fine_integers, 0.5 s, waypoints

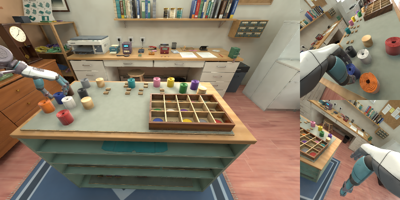R 511 -557 336, 0 0 -100, 100 0 0, 119, tips 21 -14 152, 30 130 154, 6 130 155. L 748 567 72, 2 -2 -100, -64 77 -3, 47, tips 21 -24 153, 30 -91 154, 6 -91 155. Base. Head 4 38. Camera 262 6 430, 79 6 -61, 7 -100 0
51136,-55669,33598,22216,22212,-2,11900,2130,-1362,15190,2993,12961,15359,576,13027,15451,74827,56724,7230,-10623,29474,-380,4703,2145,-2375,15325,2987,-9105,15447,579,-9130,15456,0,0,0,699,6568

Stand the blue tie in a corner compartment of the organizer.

51127,-55671,33601,22216,22212,0,11900,2125,-1353,15192,2996,12954,15362,572,13023,15453,74122,53256,14259,-10756,29417,-384,3230,2221,-3260,15212,2970,-8509,15365,585,-8739,15358,4,8,-1,669,6568
